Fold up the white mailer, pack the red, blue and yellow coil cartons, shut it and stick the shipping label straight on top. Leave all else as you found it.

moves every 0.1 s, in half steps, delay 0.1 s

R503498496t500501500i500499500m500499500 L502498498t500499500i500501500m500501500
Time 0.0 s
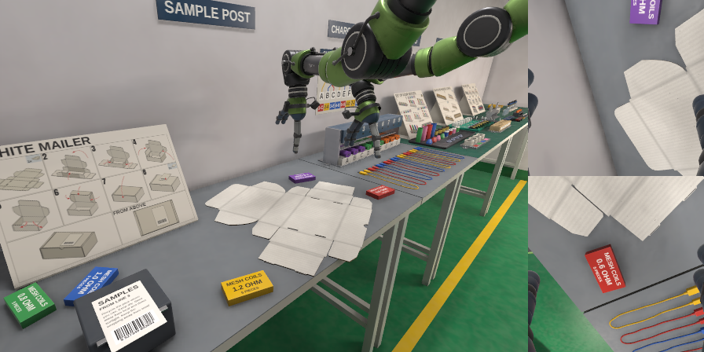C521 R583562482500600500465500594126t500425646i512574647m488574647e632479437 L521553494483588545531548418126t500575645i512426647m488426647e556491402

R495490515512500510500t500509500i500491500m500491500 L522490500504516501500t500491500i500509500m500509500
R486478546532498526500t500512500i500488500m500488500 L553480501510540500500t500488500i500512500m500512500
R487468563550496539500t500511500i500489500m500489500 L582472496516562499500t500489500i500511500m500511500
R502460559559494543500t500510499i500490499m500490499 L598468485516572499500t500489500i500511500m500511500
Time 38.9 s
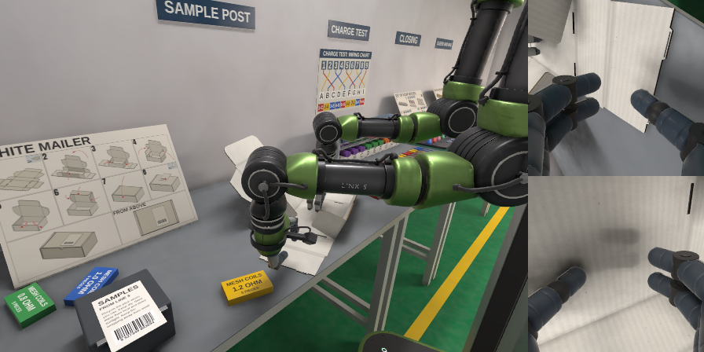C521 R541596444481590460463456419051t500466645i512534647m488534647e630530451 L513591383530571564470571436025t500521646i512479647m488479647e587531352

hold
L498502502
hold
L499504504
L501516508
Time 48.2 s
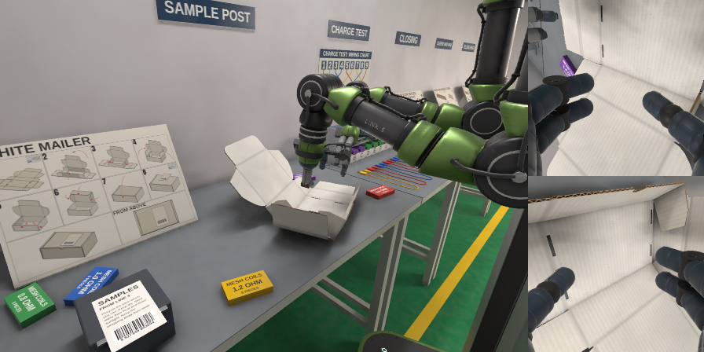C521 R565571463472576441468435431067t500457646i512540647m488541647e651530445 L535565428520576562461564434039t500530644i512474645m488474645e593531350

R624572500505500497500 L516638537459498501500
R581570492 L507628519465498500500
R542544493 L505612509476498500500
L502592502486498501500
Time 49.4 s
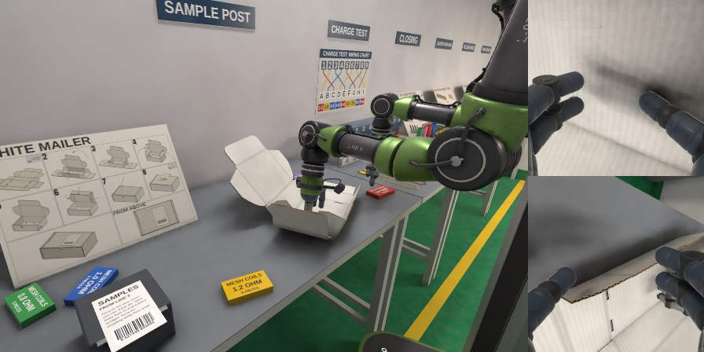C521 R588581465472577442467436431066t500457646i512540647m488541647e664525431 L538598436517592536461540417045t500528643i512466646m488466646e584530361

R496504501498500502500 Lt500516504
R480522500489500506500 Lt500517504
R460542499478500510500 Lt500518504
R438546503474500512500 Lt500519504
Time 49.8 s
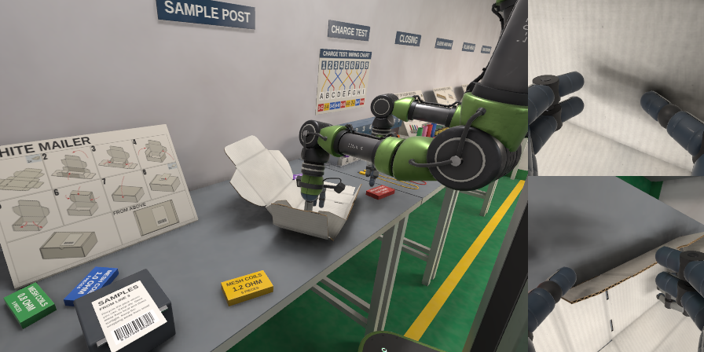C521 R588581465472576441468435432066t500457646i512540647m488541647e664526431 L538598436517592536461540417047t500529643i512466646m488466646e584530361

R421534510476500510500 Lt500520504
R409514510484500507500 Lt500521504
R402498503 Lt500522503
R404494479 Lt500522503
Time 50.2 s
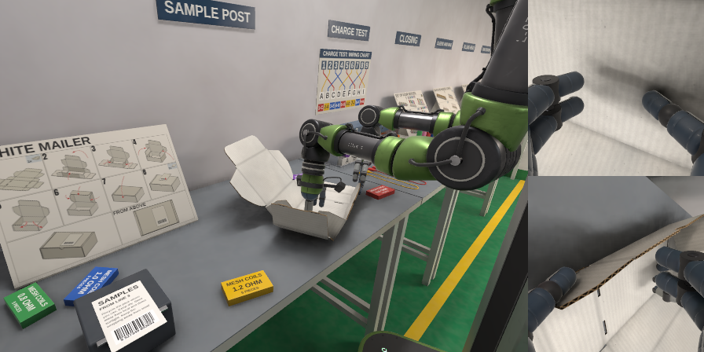C521 R577587465468565431472424441066t500457646i512540647m488541647e655529438 L538597437517592536461540417048t500531645i512466646m488466646e584530361

R410498456 Lt500522502
R429510431t500501500 Lt500523502
R449522420 Lt500523502
R477530421 Lt500524501
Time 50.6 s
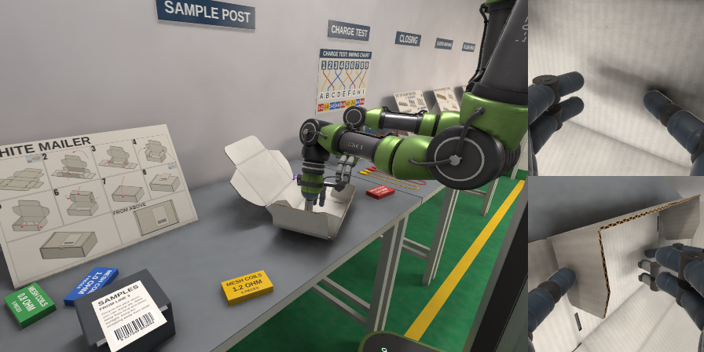C521 R563587460467565431472424442066t500457646i512540647m488541647e650530445 L538597437517592536461539417049t500532645i512466646m488466646e584530362

R500534433t500502500 Lt500525501
R508526455
Rt500501499 Lt500526501
Rt500501499
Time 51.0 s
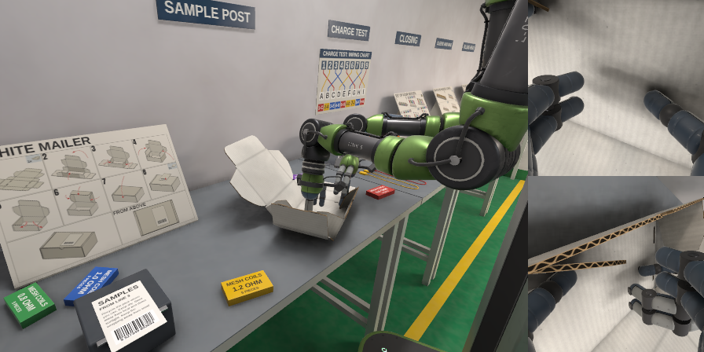C521 R561592448467565431473424442065t500458646i512540647m488541647e653530446 L538597437517592536461540417050t500532645i512466646m488466646e584530362

Lt500526501
hold
Rt500499500 Lt500527500
hold
Rt500499501
R496502499 Lt500527500
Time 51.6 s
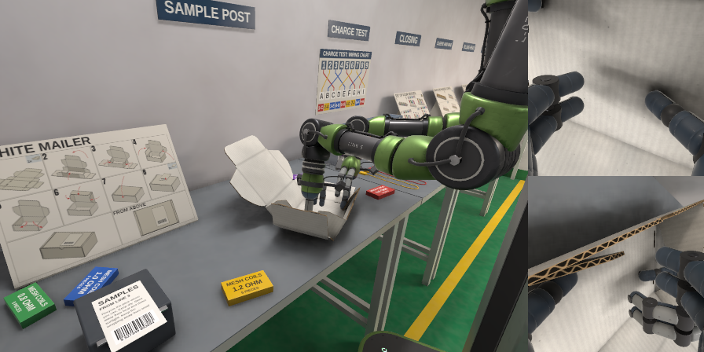C521 R561592447467564431473423442064t500459645i512540647m488541647e653530446 L538597437517592536461540417051t500533645i512466646m488466646e584530362

hold
Lt500527500
Rt500499500
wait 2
R487486538
R480472578
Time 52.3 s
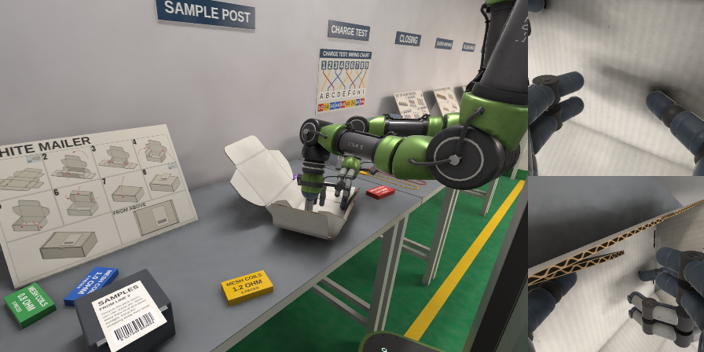C521 R561592448467564431473423442065t500458646i512540647m488541647e653530446 L538597437517592536461540417051t500534645i512466646m488466646e584530362

R485466621502500502500
R495472645503500505500
R488482660506500513500 Lt500527501
R469492661510500522500
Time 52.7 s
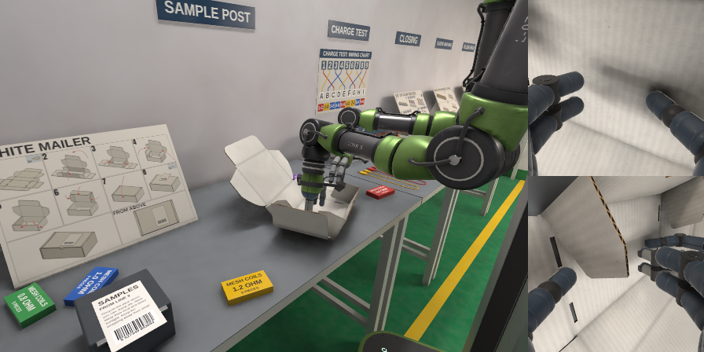C521 R559587466466564431474423441066t500458646i512540647m488541647e646531447 L538597437517592536461540417051t500534645i512466646m488466646e584530362

R431508646515500529500
R400526618517500529500
R384536573516500527500
R385534528513500521500
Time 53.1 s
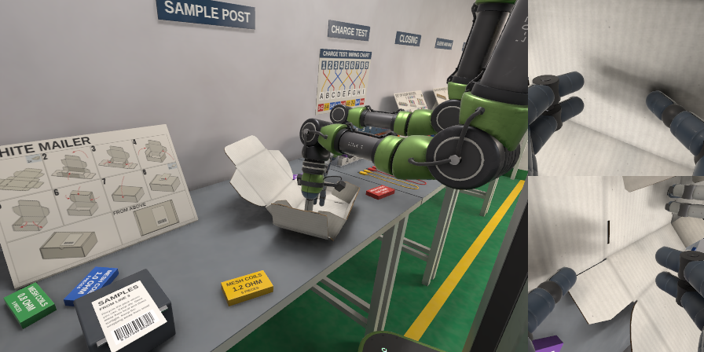C521 R549589488457563435486424436066t500458646i512540647m488541647e635531455 L538597437517592536461540417051t500534645i512466646m488466646e584530362

R420514480506502509500
R459492446502502498500
R496470430496502487500
R518458424491500480500
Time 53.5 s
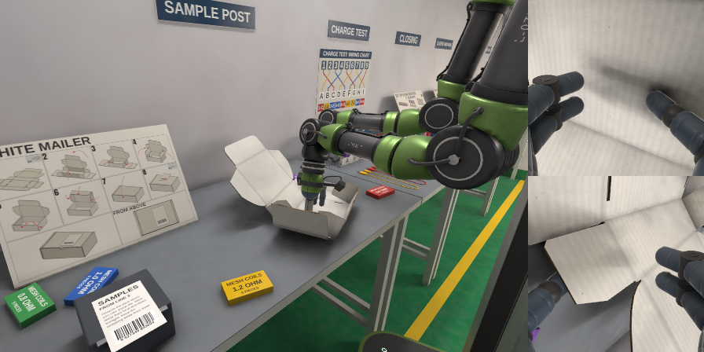C521 R537591486453563437489426434066t500457646i512540647m488541647e628530460 L538597437517592536461540417051t500534645i512466646m488466646e584530362

R517460418488500476500t500501500
R504472409486500475500
R480494405486500475500t500502500
R463516408488500476500t500502500
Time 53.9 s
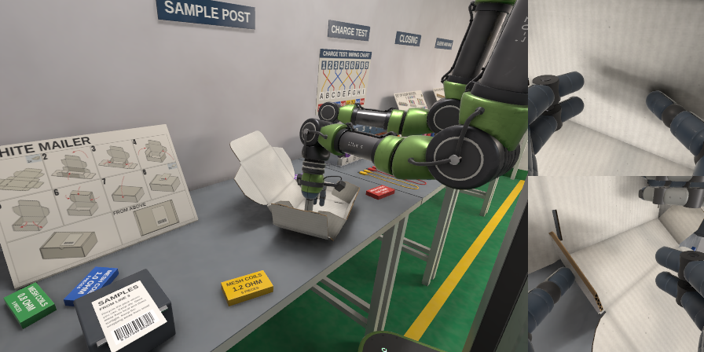C521 R539585473461564434480424438067t500457646i512540647m488541647e631530456 L538597437517592536461540417051t500534645i512466646m488466646e584530362

R454534427t500503500
R454542449
R468536472
hold
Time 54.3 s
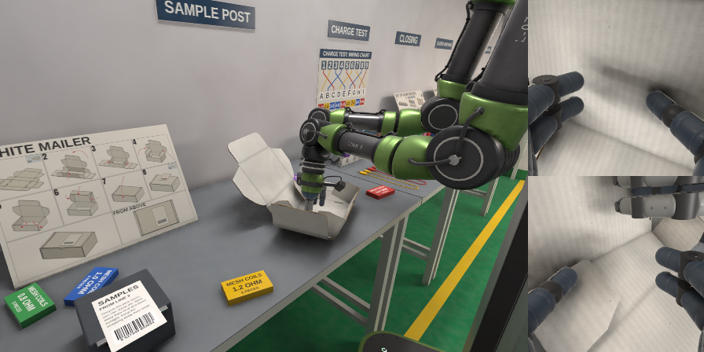C521 R533590461467565431473424441064t500459645i512540647m488541647e625530457 L538597437517592536461540417051t500534645i512466646m488466646e584530362

R492510497498500500500
Rt500499500
Rt500498500
Rt500497500
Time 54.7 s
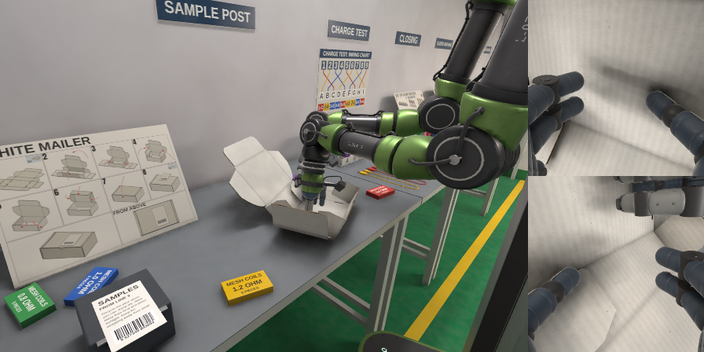C521 R532591461467564431472424442062t500461645i512540647m488541647e624529457 L538597437517592536461540417051t500534645i512466646m488466646e584530362

R510490510
R535466531t500496501
R565450560t500496501
R586450590502500500500
R601460605507500497500t500499500
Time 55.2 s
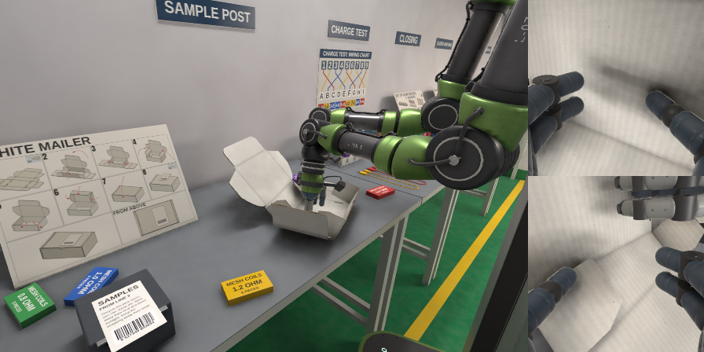C521 R537587465467564431472423442066t500457646i512540647m488541647e627530457 L538597437517592536461540417051t500534645i512466646m488466646e584530362

R615472608513498494500t500501500
R622480601518500491500
R626484593521502487500
R597486584516520491500
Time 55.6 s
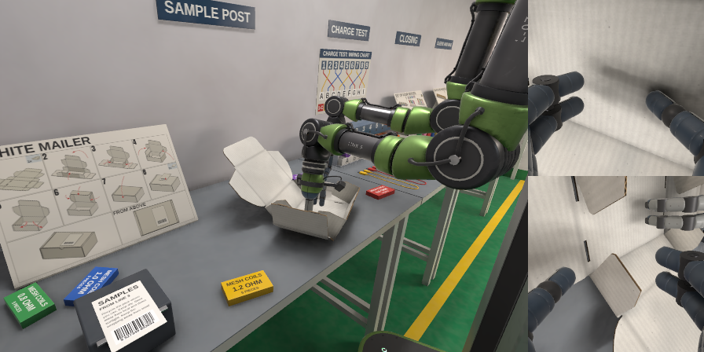C521 R554581482468568435471427438066t500457646i512540647m488541647e635531455 L538597437517592536461540417051t500534645i512466646m488466646e584530362

R548486575507548495500
R490488569497580504500
R443488571486606508500
R424488576480622511500
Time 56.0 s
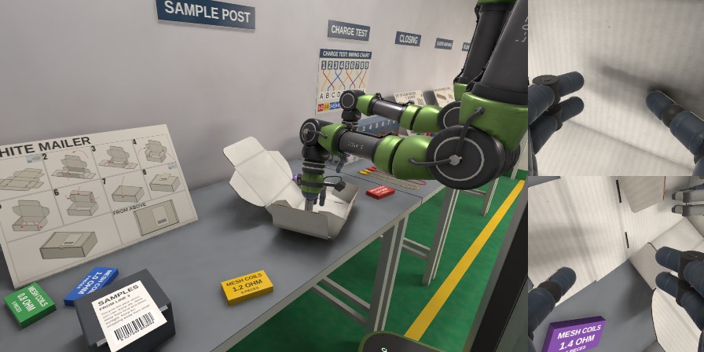C521 R564579496453572449453431446066t500457646i512540647m488541647e639531452 L538597437517592536461540417051t500534645i512466646m488466646e584530362

R425488582472630511500
R438490588468632509500
R453490595464632508500
R468492598460632505500
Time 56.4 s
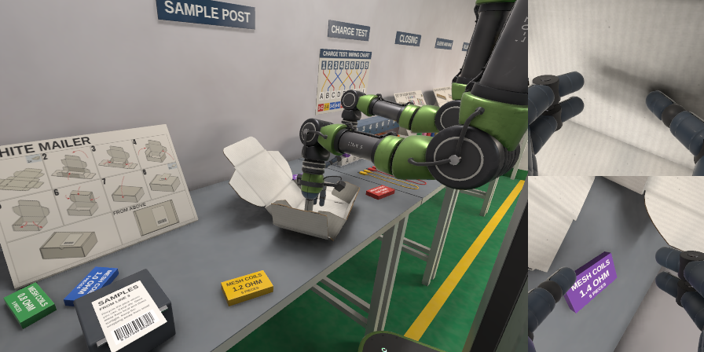C521 R553577508426564478436424491066t500457646i512540647m488541647e638531453 L538597437517592536461540417051t500534645i512466646m488466646e584530362

R485496597457630504500
R498498593453630504500
R508500591449628503500
R518502580445626500500
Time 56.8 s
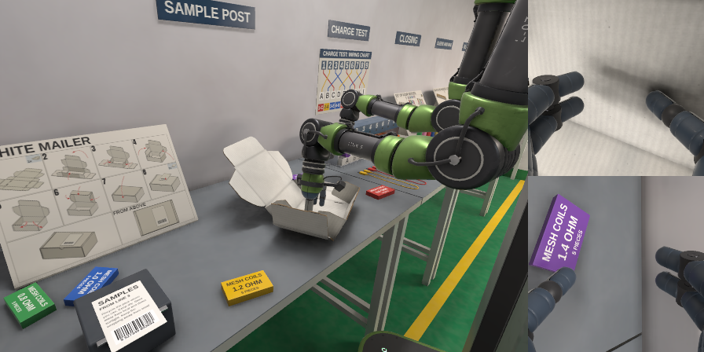C521 R549575527426562525459429557066t500457646i512540647m488541647e636531456 L538597437517592536461540417051t500534645i512466646m488466646e584530362

R526506570441624500500
R531508554437622499500
R532510538433620498500
R534514516427616497500
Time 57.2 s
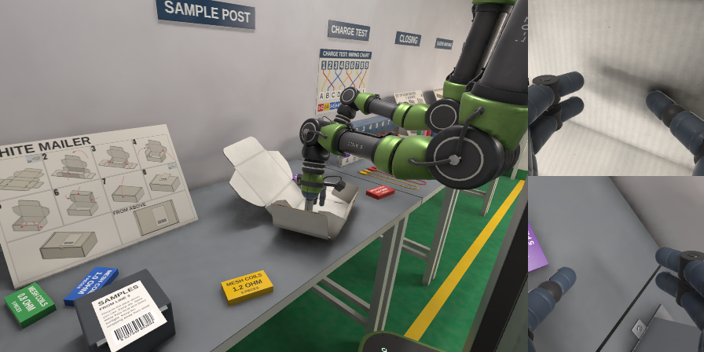C521 R553576538447572545505450586066t500457646i512540647m488541647e634530459 L538597437517592536461540417051t500534645i512466646m488466646e584530362

R535516498424614495500
R533518473420610494500
R533522451414606491500
R531524426410602490500
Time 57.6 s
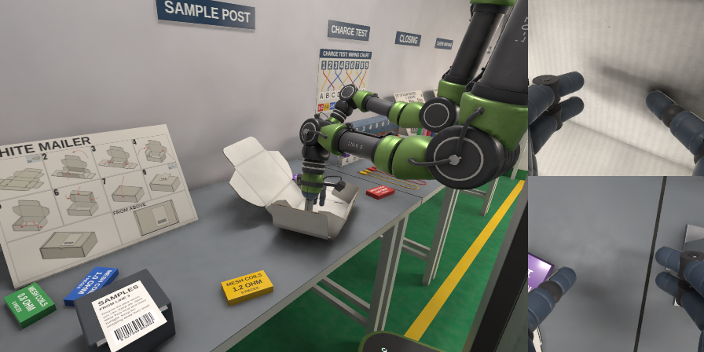C521 R560579539476591535559485579066t500457646i512540647m488541647e632530462 L538597437517592536461540417051t500534645i512466646m488466646e584530362

R531526406405598485500
R531528384404594483500
R530528367402588479500
R532526353403580477500
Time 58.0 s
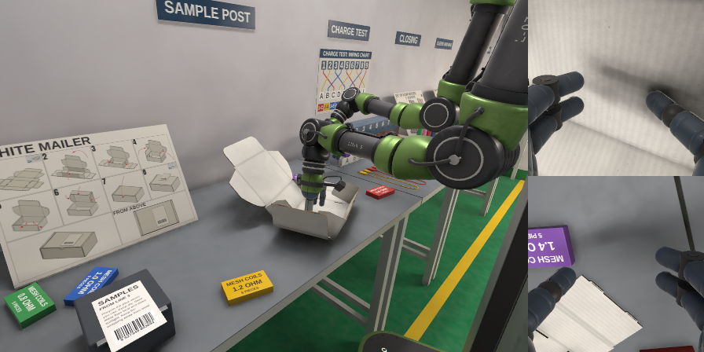C521 R566583525491599494593510536066t500457646i512540647m488541647e633530462 L538597437517592536461540417051t500534645i512466646m488466646e584530362

R531524347403574477500 Lt500528500
R525518370420558480500
R515512417449536487500
hold
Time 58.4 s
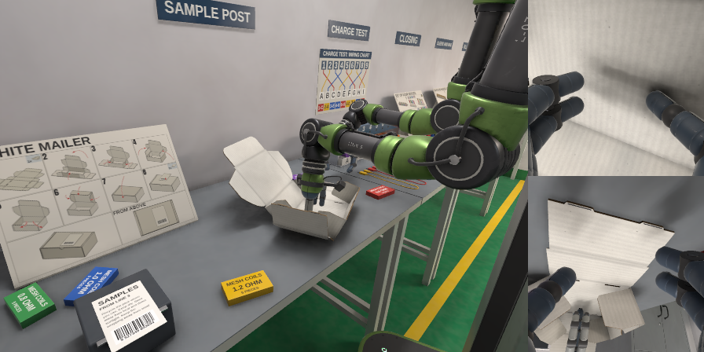C521 R571587500490584447599505489066t500457646i512540647m488541647e637531455 L538597437517592536461540417051t500534645i512466646m488466646e584530362

hold
hold
hold
Ri500501500
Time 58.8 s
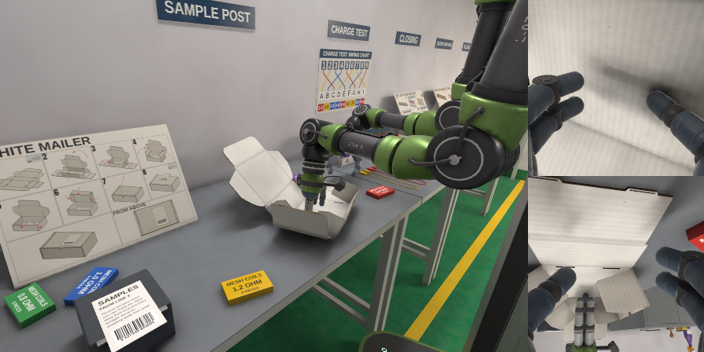C521 R572587495488579440598501482066t500457646i512540647m488541647e639531453 L538597437517592536461540417052t500534645i512466646m488466646e584530362

Rt500491500i500510500m500510500
Rt500471497i500531498m500530498 Lt500527500
Rt500452488i500545491m500544491
Rt500454484i500550482m500550482
Rt500466483i500534483m500535483
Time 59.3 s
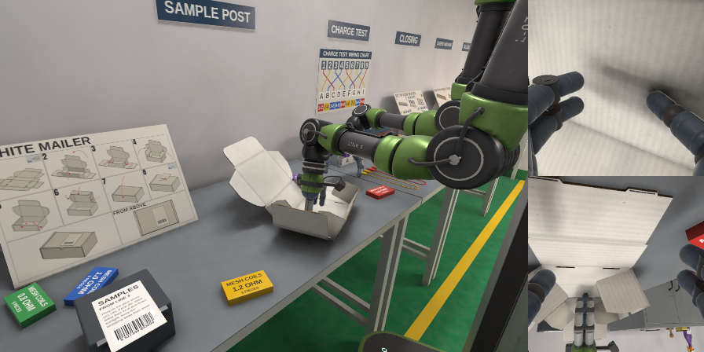C521 R572587495488579440598501482126t500421641i512576643m488575643e639531453 L538597437517592536461540417052t500534645i512466646m488466646e584530362

Rt500483489i500519488
Lt500526501
hold
R491504496t500504503i500495503m500496503
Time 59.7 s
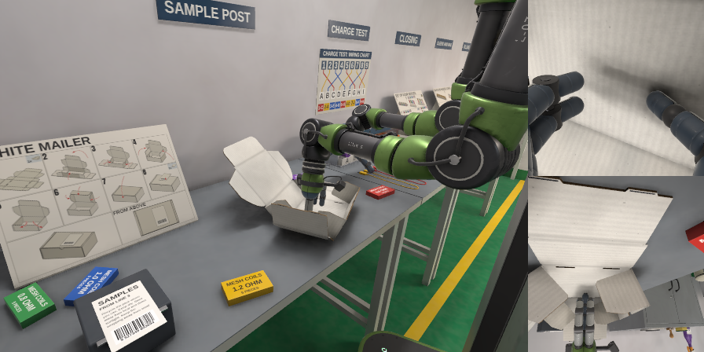C521 R572587496488579440598501482126t500397627i512602629m488602629e639531453 L538597437517592536461540417052t500534645i512466646m488466646e584530362

R455520490498500498500t500506503m500495503
R414538481t500505503i500495503m500495503
R392548467t500504502i500497502m500496502
R395550451496502499500i500497502m500499501
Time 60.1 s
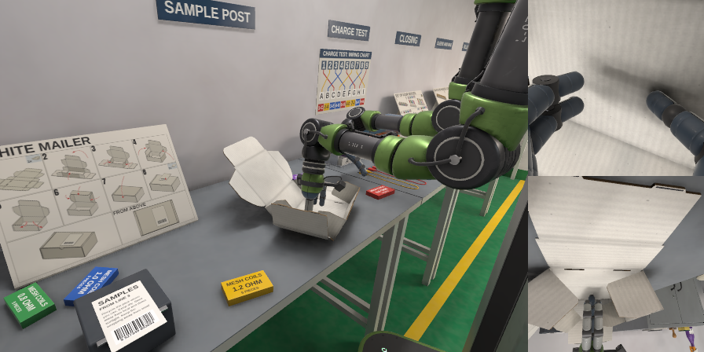C521 R563592493490578439598500483126t500403631i512596632m488596633e635531457 L538597437517592536461540417052t500534645i512466646m488466646e584530362

R416540434494502501500t500505504i500494504m500496503
R439532422491502503500t500500501i500499500m500499500
R458524415489502502500t500499499
R472520416485502503500t500498498 Lt500526501
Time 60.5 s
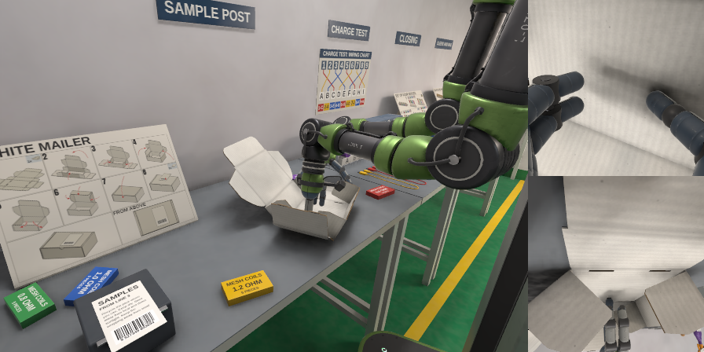C521 R552597484489576436598499482126t500406633i512593634m488594634e633530458 L538597437517592536461540417052t500534645i512466646m488466646e584530362

R496514430477502506500
R519504449470502509500
R537498464465502512500
R542496469467504514500
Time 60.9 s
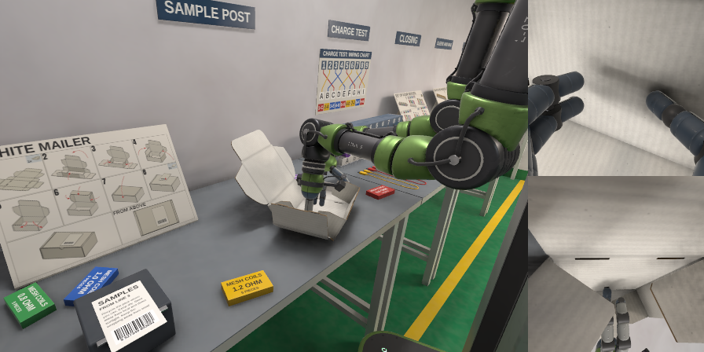C521 R552598473486567428598500481126t500404632i512594634m488594634e635531455 L538597437517592536461540417051t500534645i512466646m488466646e584530362

R532496471474512512500
R515500470484520509500
R504502468489528506500
R497502471493530505500t500501501
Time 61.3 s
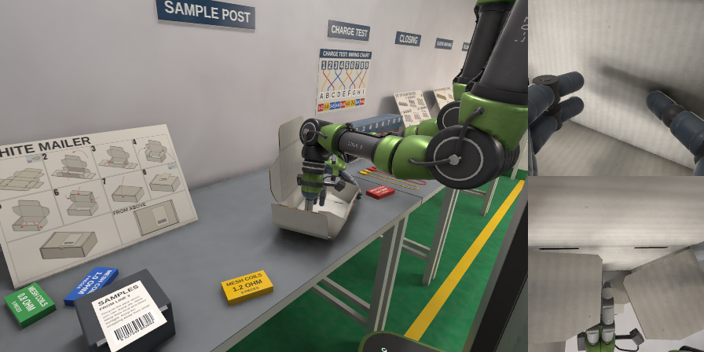C521 R556597468474555421596504471126t500404631i512594634m488594634e640531450 L538597437517592536461540417051t500534645i512466646m488466646e584530362

R498502477495524503500
hold
R497502493
Rt500503502
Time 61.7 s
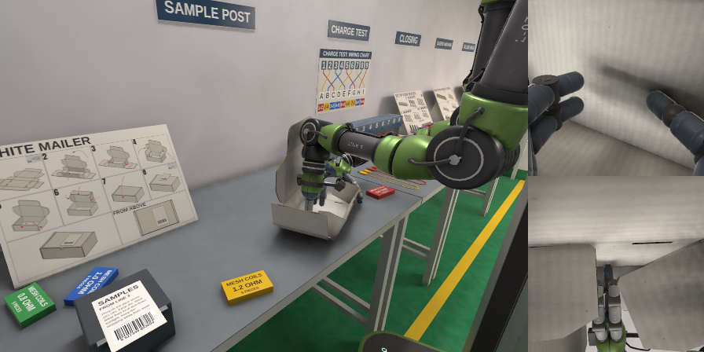C521 R556597466465553423592505461126t500402631i512594634m488594634e644531446 L538597437517592536461540417051t500534645i512466646m488466646e584530362

hold
Rt500504503
R498500500t500500501i500491506m500491506
R498500502t500499500i500488509m500488509 Lt500525501
R497498504i500488508m500488508
R495498505t500499499i500495503m500499500
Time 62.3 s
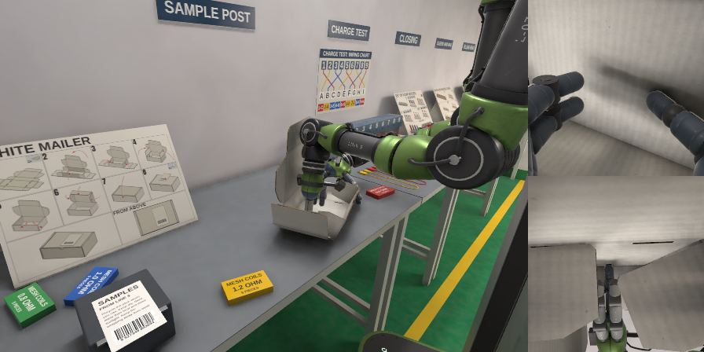C521 R556597466464553423592505461126t500401630i512588638m488589637e644531446 L538597437517592536461540417051t500534645i512466646m488466646e584530362

R495498505t500507504i500497500m500498500
R493498505t500515509i500493502m500494502
R495498505t500517510i500491503m500491504
Rt500512508m500491504
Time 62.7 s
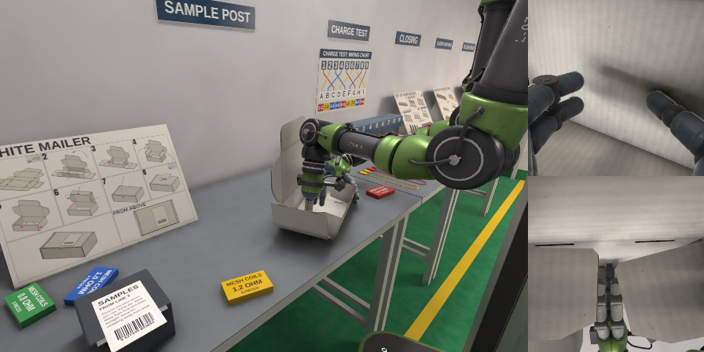C521 R555597467465553423592505461126t500405632i512580642m488585639e644531446 L538597437517592536461540417051t500534645i512466646m488466646e584530362

R498500502t500514507i500488505m500488506
R498500500t500519509i500481508m500486507
R498500500t500525511i500475509m500483508
Rm500485507
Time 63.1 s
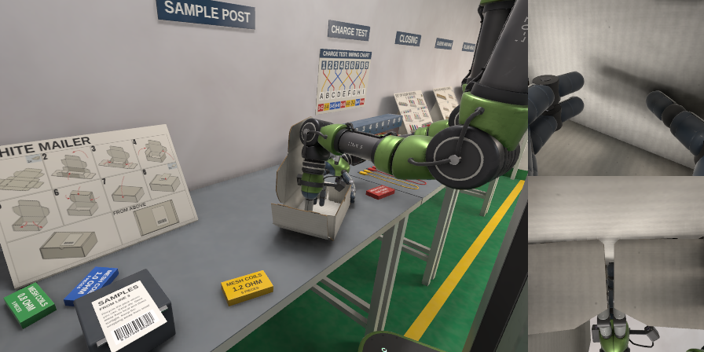C521 R555596467464553423592505461126t500412637i512577644m488577644e644531447 L538597437517592536461540417051t500534645i512466646m488466646e584530362

Ri500474508
Rt500523510m500484506
Ri500473507
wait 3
Ri500472507m500485505 L496482497513500498500t500506501i500501500m500501500
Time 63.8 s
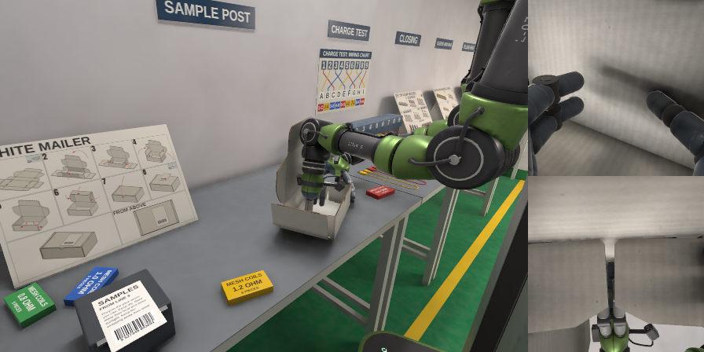C521 R555596468465553423592504461126t500413638i512576645m488577645e643531447 L538597437517592536461540417051t500534645i512466646m488466646e584530362

L489434502520502500500t500495500i500506500m500506500
L483386503528502501500t500483496i500513498m500513498
Ri500470508m500486505 L479354502530502501500t500471491i500520495m500520495
L476352486530502501500t500475491i500519495m500519495
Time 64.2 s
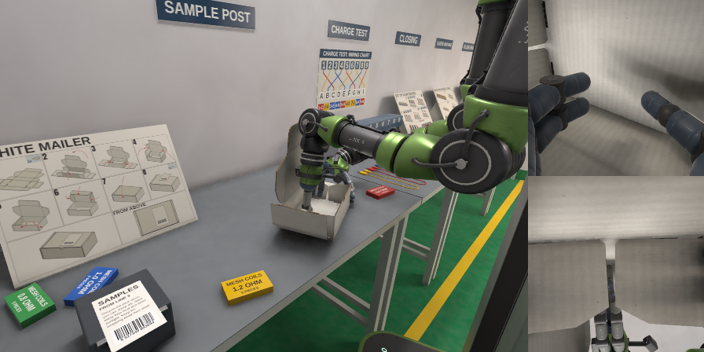C521 R555596468465553423592504461126t500413638i512576645m488577645e644531447 L536587438517588544460547421034t500525643i512474645m488474645e586531359

L469358466528502501500t500511504i500493502m500493502
L459378436528504501500
L450400406528504501500
Rt500522510i500469508m500487505 L442430382525504498500
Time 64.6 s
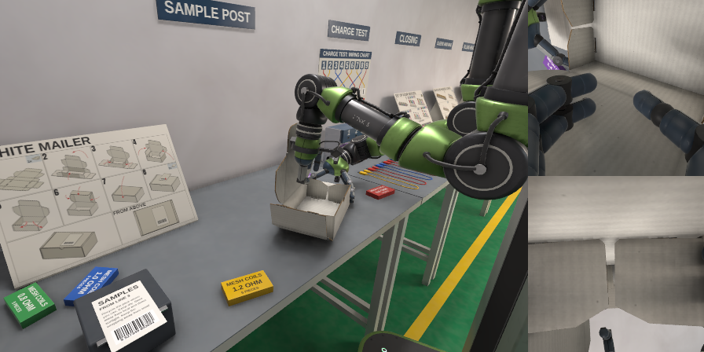C521 R555596468465553423592504461126t500413638i512576646m488577645e643531447 L531565433517580557459559430036t500526645i512474646m488474646e588531355

L438456367521502498500
L435486361513502494500
Ri500468507m500488504 L436512359507502493500
L435532361501500492500
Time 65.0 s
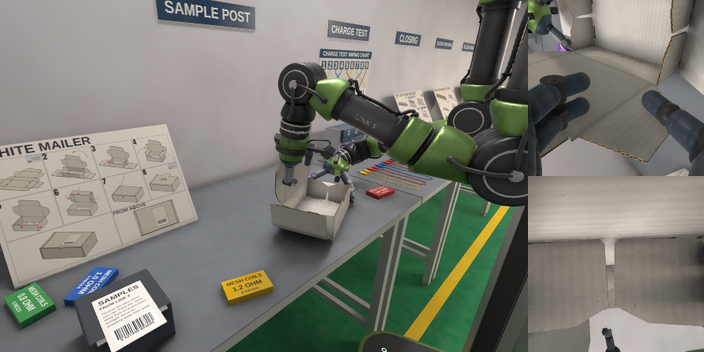C521 R555596468465553423592504461126t500413638i512576646m488577645e643531447 L521558412519573566459567438043t500531646i512471646m488471646e592531352

L440548370495500491500
L452570394490500490500
Ri500467507m500489504 L467594421481500491500
L480612452475500492500
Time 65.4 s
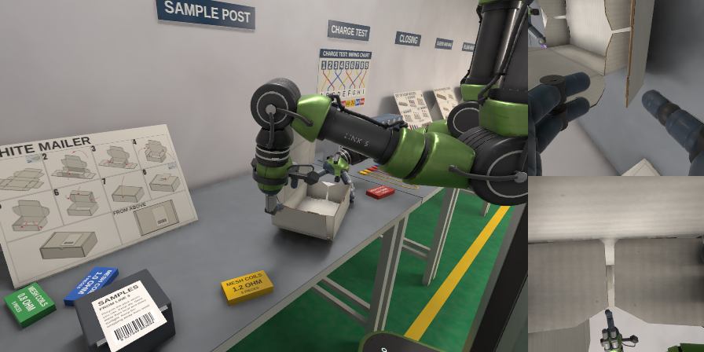C521 R555596468465553423592504461126t500413638i512576646m488577645e643531447 L511566393523573565463568437043t500531646i512471646m488471646e589531352

L491614472473498493500
L498584487
Rt500522509i500466507m500490503
hold
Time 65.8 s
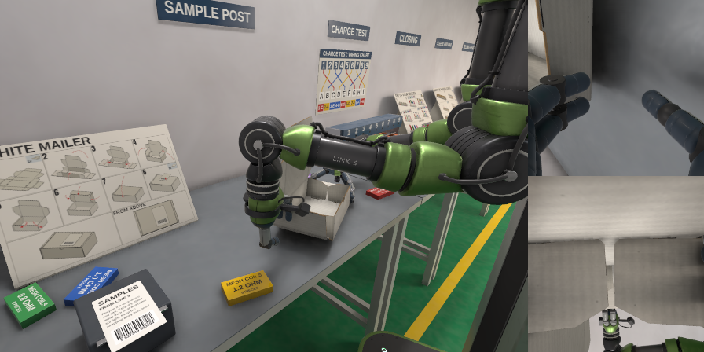C521 R555596468465553423592504461126t500413638i512576646m488577645e644531447 L510583388526579555466561429043t500531646i512471646m488471646e586531353

hold
L502500498498500500500
Ri500465508m500491504
hold
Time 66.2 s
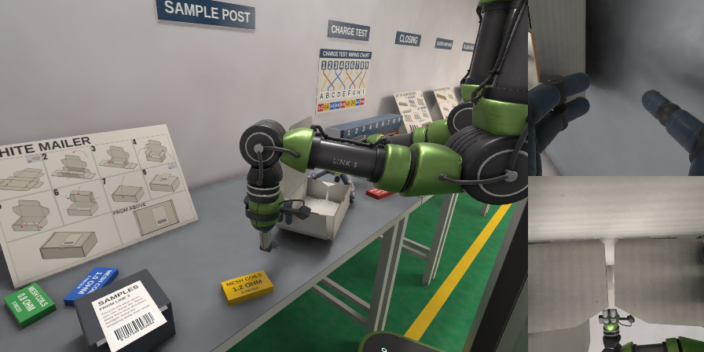C521 R555596468465553423592504461126t500413638i512576646m488577645e643531447 L510583388526580554466560428043t500531646i512471646m488471646e586531353

L500500500
L506502511
L517508529500500502500
L528508546497500504500
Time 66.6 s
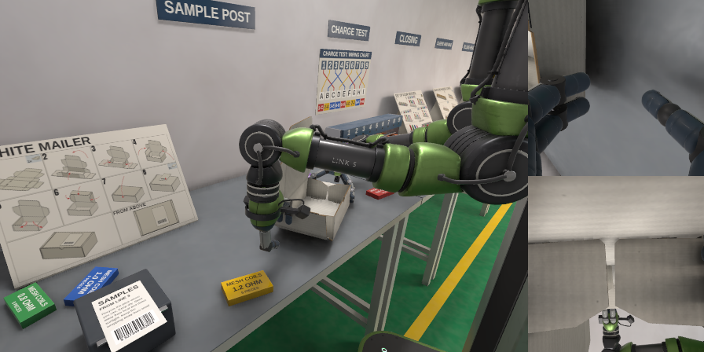C521 R555596468465553423592504462126t500413638i512576646m488578645e643531447 L510584389526580554466560428043t500531646i512471646m488471646e586531353

L533504555
L534492559497502504500
L532482559498500502500
L532476560498500502500
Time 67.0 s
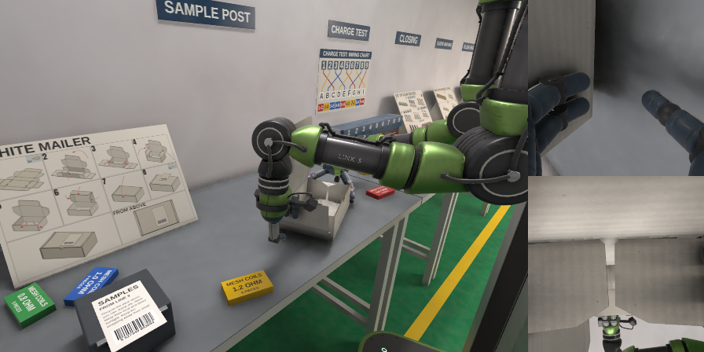C521 R555596468465553423592504462126t500413638i512576646m488577645e643531447 L515584397525581553465558427043t500531646i512471646m488471646e588531353

L532478562498500502500
L533484565498500502500
L533492565
L533500565
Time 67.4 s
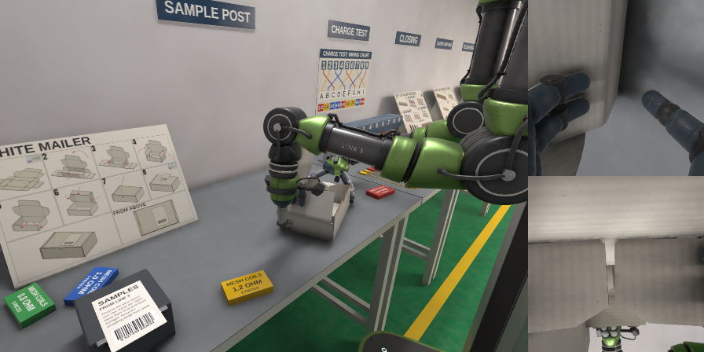C521 R555596468465553423592504462126t500413638i512576646m488578645e643531447 L520581407524583551464556426043t500531646i512471646m488471646e589531353

L532508562
L527512554502500498500
L520512538505500497500
L514512525i500498501m500498501
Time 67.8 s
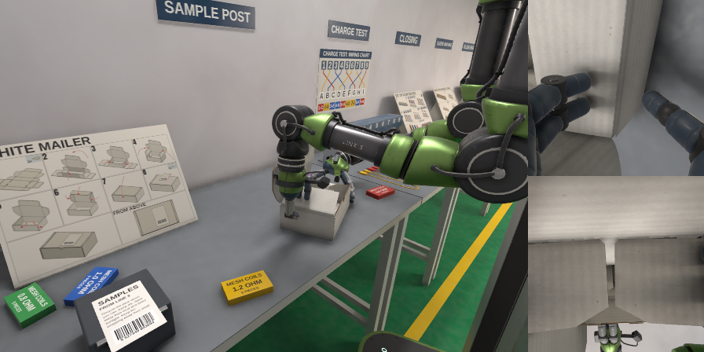C521 R555596468465553423592504462126t500413638i512576646m488578645e643531447 L524582417524582551464557426042t500531646i512472646m488471646e589531353

L509512516505500497500i500497501
L508510514504500499500
L508510512504500499500i500497501
L508510510504500499500
